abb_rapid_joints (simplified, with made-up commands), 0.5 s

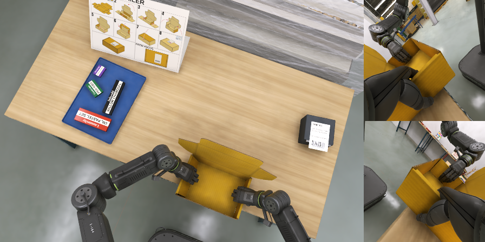R joints 45 39 -60 96 86 -68 -55, 457 -97 817, 0 -1 -100, -10 99 -1, 6, tips 14 31 105, 17 48 104, 3 51 104, -11 52 101, -24 52 92. L joints 45 46 -58 96 91 -69 -60, 458 145 827, 0 1 -100, 10 100 1, 39, tips 13 -23 105, 18 -74 105, 3 -76 105, -10 -69 102, -24 -63 91. Torso joints 713. Base. Camera 311 113 2165, 26 9 -96, 36 -93 1
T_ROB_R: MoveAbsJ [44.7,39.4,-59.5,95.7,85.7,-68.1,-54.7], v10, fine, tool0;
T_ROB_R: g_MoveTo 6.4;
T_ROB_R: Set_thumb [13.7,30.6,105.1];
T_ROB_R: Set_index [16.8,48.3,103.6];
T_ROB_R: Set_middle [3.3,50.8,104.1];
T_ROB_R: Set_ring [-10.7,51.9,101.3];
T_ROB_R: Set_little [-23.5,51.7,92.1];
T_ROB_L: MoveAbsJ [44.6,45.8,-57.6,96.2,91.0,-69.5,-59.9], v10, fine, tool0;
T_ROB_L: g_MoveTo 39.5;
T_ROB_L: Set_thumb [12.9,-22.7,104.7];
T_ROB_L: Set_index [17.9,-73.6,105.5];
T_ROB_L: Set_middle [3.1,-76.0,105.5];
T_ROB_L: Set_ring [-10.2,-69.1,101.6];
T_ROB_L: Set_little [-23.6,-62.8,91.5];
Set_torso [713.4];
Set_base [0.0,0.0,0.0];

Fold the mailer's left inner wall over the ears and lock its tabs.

T_ROB_R: MoveAbsJ [44.4,39.2,-59.5,95.1,86.0,-67.8,-55.4], v10, fine, tool0;
T_ROB_R: g_MoveTo 0.4;
T_ROB_R: Set_thumb [13.7,46.6,99.2];
T_ROB_R: Set_index [16.7,43.5,101.8];
T_ROB_R: Set_middle [3.3,50.7,104.1];
T_ROB_R: Set_ring [-10.7,51.8,101.3];
T_ROB_L: MoveAbsJ [44.6,45.7,-57.6,96.0,91.0,-69.5,-59.9], v10, fine, tool0;
T_ROB_L: g_MoveTo 30.2;
T_ROB_L: Set_thumb [13.1,-31.3,102.8];
T_ROB_L: Set_index [17.9,-70.6,105.5];
T_ROB_L: Set_middle [3.1,-74.0,105.5];
T_ROB_L: Set_ring [-10.7,-68.6,101.8];
T_ROB_L: Set_little [-23.6,-70.8,91.5];
Set_base [0.1,0.0,0.0];
